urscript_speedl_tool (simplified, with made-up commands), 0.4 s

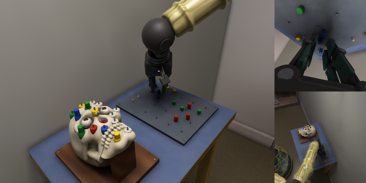R 60 363 603, 5 90 43, -99 0 13, 23. Camera 414, -3 54 84, 100 5 0

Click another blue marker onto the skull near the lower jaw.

speedl(in_tool([0.010, 0.001, 0.030, 0.00, 0.00, 0.00]), a=5)
rq_move(203)
